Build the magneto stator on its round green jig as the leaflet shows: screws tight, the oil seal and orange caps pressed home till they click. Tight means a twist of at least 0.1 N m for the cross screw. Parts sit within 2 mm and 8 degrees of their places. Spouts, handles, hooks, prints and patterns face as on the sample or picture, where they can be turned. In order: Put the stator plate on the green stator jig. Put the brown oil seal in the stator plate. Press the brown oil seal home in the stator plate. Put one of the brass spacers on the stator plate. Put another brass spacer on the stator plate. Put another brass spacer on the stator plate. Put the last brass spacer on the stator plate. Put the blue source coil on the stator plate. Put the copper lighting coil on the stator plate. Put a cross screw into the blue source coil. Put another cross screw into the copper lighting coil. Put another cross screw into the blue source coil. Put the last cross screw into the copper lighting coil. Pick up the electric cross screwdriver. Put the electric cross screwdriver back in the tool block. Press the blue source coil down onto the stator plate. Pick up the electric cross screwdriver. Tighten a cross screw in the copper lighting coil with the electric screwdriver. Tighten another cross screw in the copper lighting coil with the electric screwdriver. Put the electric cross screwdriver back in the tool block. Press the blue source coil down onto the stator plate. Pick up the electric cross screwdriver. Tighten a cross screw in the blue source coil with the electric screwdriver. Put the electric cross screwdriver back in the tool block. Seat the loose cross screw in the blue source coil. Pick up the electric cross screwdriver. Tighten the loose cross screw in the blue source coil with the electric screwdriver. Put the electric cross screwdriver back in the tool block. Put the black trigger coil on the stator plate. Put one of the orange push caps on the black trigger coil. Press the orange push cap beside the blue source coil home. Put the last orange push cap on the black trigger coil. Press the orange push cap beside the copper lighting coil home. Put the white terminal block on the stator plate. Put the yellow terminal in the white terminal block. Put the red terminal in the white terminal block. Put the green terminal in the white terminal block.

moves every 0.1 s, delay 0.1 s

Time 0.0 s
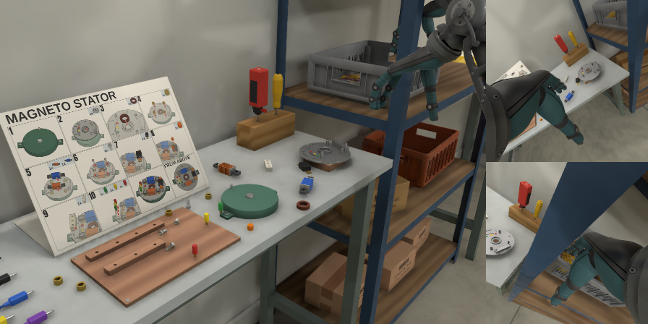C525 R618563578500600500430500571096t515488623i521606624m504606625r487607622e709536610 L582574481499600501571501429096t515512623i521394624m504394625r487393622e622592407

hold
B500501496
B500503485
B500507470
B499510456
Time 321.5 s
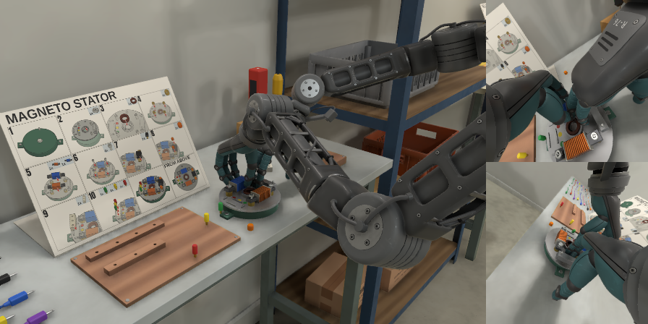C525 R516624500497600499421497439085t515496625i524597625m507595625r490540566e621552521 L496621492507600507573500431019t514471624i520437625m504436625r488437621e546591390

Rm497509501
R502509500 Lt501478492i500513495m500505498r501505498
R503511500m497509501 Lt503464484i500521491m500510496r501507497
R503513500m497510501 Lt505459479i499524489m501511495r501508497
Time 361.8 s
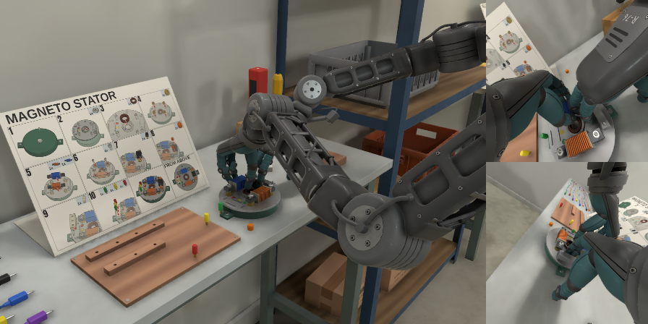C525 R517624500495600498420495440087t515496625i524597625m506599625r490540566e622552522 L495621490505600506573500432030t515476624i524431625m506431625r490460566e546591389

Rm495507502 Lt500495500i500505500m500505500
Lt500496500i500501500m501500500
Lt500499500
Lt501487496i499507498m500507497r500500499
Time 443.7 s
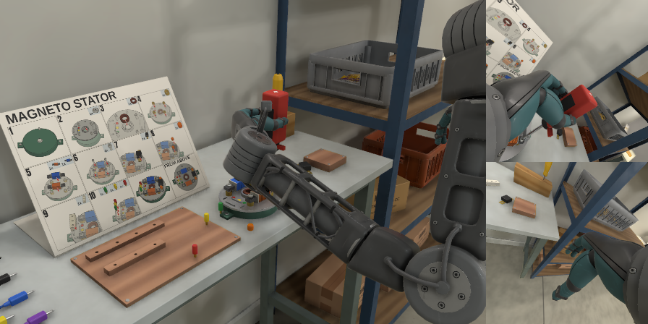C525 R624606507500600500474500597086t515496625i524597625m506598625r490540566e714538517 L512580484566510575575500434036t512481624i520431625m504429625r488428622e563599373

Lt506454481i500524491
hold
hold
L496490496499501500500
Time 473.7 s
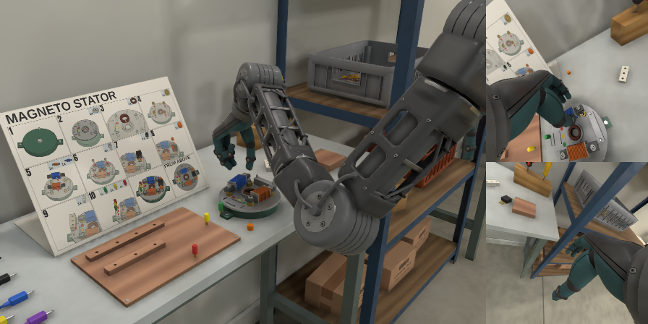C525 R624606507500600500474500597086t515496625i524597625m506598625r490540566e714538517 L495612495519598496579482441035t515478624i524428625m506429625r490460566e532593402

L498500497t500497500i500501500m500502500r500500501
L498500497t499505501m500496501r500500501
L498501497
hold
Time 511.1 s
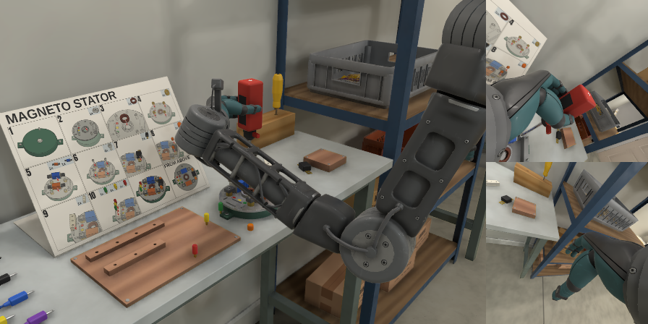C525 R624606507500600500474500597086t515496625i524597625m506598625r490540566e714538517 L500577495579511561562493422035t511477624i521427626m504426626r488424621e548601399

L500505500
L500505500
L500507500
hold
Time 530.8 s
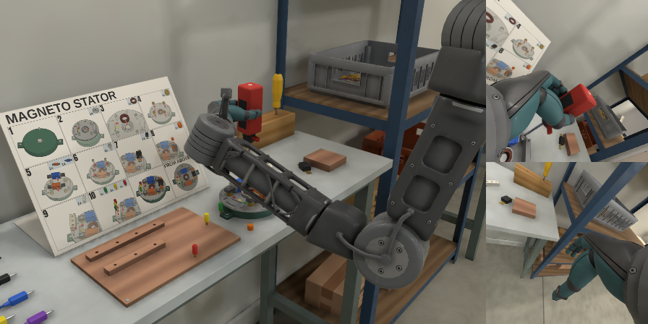C525 R624606507500600500474500597086t515496625i524597625m506598625r490540566e714538517 L500580495573512567568497427035t512477623i522427626m505426627r489425622e553603398

hold
hold
hold
hold
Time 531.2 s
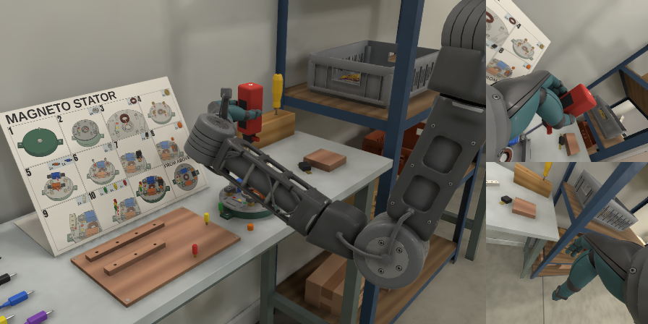C525 R624606507500600500474500597086t515496625i524597625m506598625r490540566e714538517 L500580495573512567568497427035t512477623i522427626m505426627r489425622e553603398

hold
hold
hold
hold
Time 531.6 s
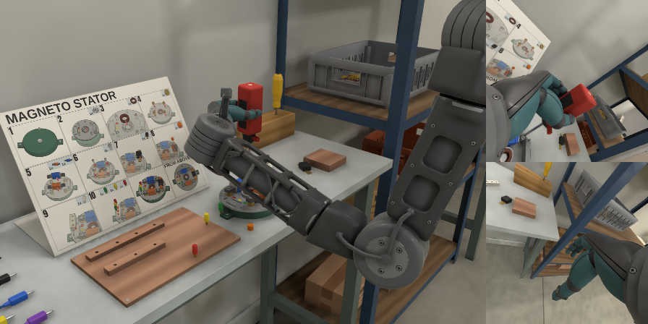C525 R624606507500600500474500597086t515496625i524597625m506598625r490540566e714538517 L500580495573512567568497427035t512477623i522427626m505426627r489425622e553603398

hold
hold
hold
hold
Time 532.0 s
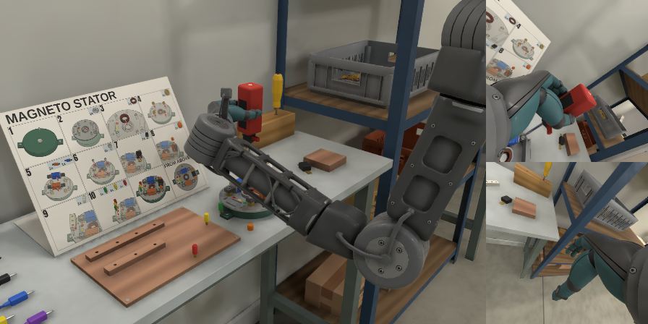C525 R624606507500600500474500597086t515496625i524597625m506598625r490540566e714538517 L500580495573512567568497427035t512477623i522427626m505426627r489425622e553603398

hold
hold
hold
hold
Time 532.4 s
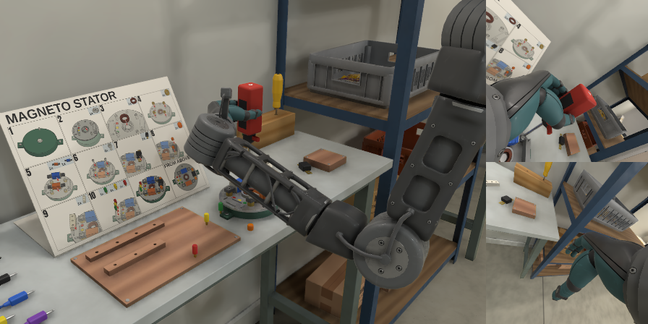C525 R624606507500600500474500597086t515496625i524597625m506598625r490540566e714538517 L500580495573512567568497427035t512477623i522427626m505426627r489425622e553603398

hold
L502504499
hold
hold
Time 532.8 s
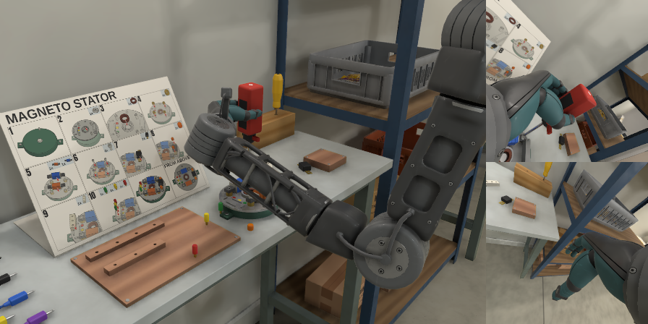C525 R624606507500600500474500597086t515496625i524597625m506598625r490540566e714538517 L500580495573512567568497427035t512477623i522427626m505426627r489425622e554603397

L501504499
L501504498
L502505498
L502506499
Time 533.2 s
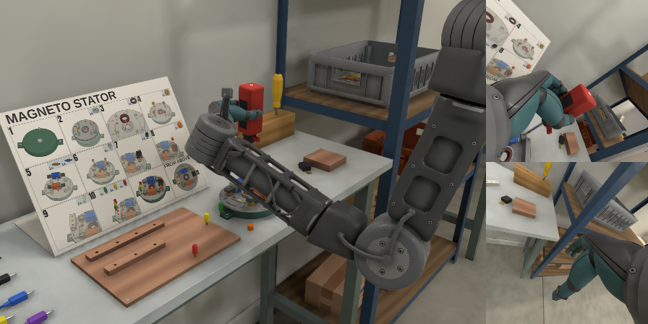C525 R624606507500600500474500597086t515496625i524597625m506598625r490540566e714538517 L500580495573512567568497427035t512477623i522428626m505426627r489424622e554603397

hold
hold
L501506499
hold
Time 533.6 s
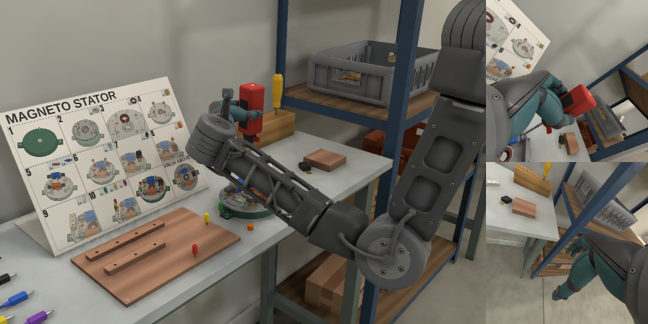C525 R624606507500600500474500597086t515496625i524597625m506598625r490540566e714538517 L500580495573512567568498427035t512477623i522428626m505426627r489424622e554603397

hold
L501505499
hold
hold
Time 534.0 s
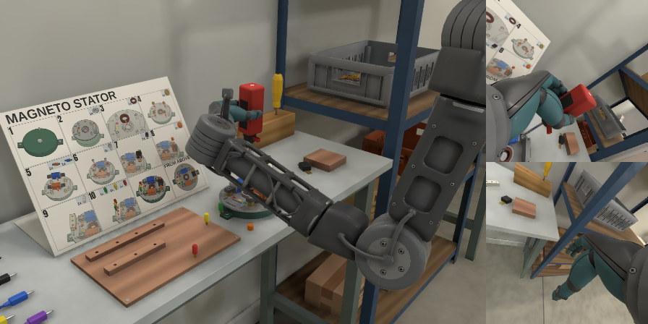C525 R624606507500600500474500597086t515496625i524597625m506598625r490540566e714538517 L500580495573512567568497427035t512477623i522428626m505426627r489424622e554603397

L501505500
hold
hold
hold
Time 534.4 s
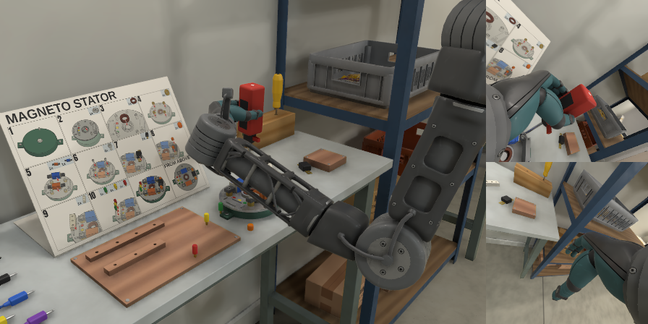C525 R624606507500600500474500597086t515496625i524597625m506598625r490540566e714538517 L500580495573512567568497427035t512477623i522428626m505426627r489424622e554603397

hold
hold
hold
hold
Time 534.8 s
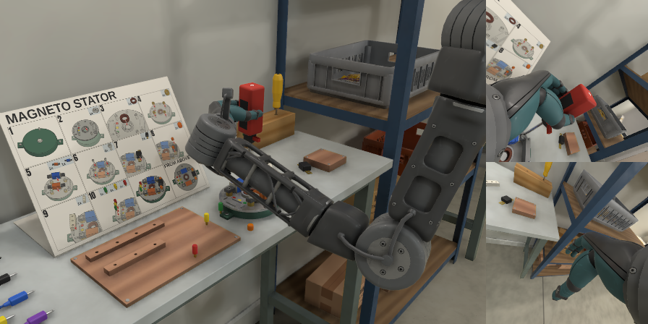C525 R624606507500600500474500597086t515496625i524597625m506598625r490540566e714538517 L500580495573512567568497427035t512477623i522428626m505426627r489424622e554603397

hold
hold
hold
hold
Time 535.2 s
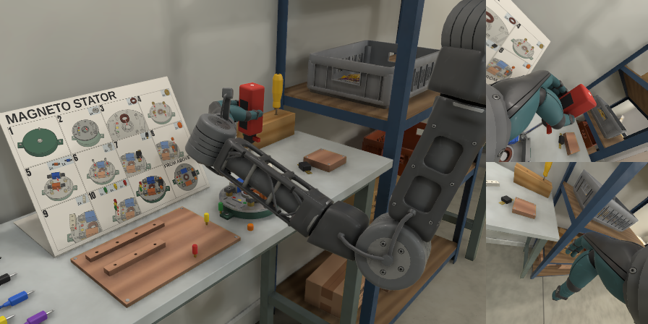C525 R624606507500600500474500597086t515496625i524597625m506598625r490540566e714538517 L500580495573512567568497427035t512477623i522428626m505426627r489424622e554603397

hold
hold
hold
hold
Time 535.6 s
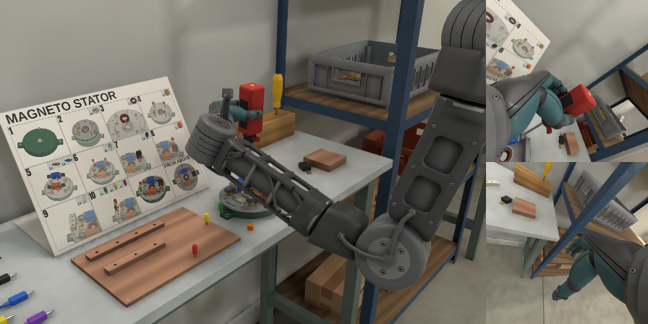C525 R624606507500600500474500597086t515496625i524597625m506598625r490540566e714538517 L500580495573512567568497427035t512477623i522428626m505426627r489424622e554603397

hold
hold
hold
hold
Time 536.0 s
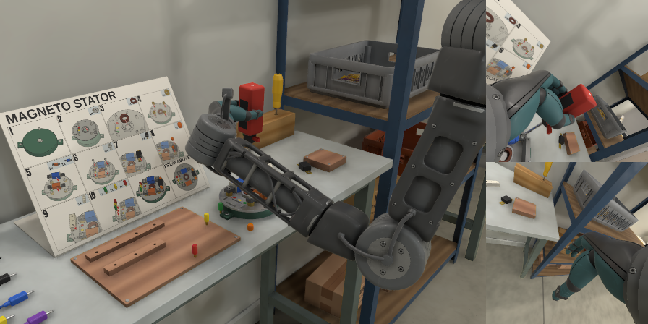C525 R624606507500600500474500597086t515496625i524597625m506598625r490540566e714538517 L500580495573512567568497427035t512477623i522428626m505426627r489424622e554603397

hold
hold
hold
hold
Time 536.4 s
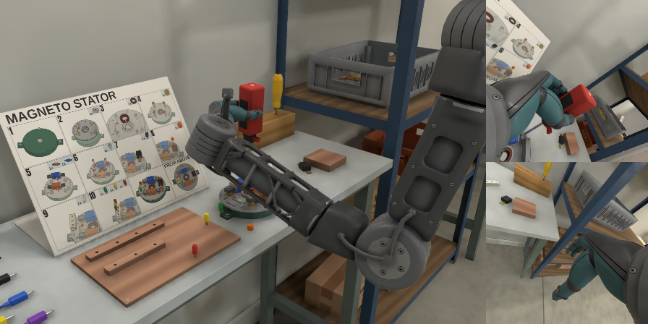C525 R624606507500600500474500597086t515496625i524597625m506598625r490540566e714538517 L500580495573512567568497427035t512477623i522428626m505426627r489424622e554603397

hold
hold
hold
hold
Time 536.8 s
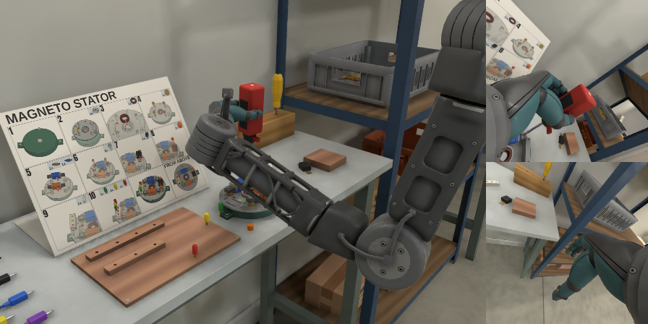C525 R624606507500600500474500597086t515496625i524597625m506598625r490540566e714538517 L500580495573512567568497427035t512477623i522428626m505426627r489424622e554603397

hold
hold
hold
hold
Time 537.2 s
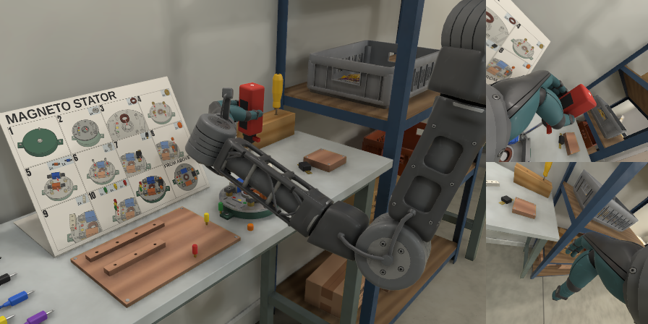C525 R624606507500600500474500597086t515496625i524597625m506598625r490540566e714538517 L500580495573512567568497427035t512477623i522428626m505426627r489424622e554603397

L501503500
L500501500
L500499500
L499498500
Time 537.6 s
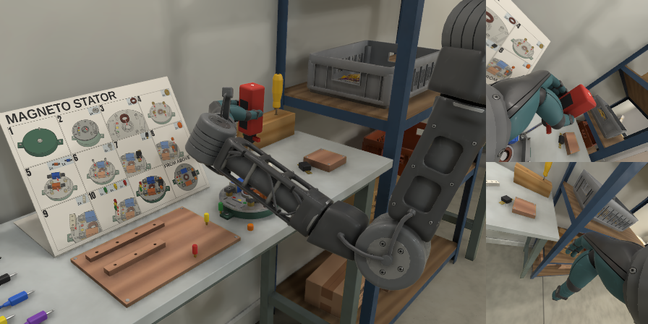C525 R624606507500600500474500597086t515496625i524597625m506598625r490540566e714538517 L500579495573512567568497427035t511477623i521428626m505426627r489424622e553603397

L499497501
L499496501t505456480i499526492
hold
L500498500
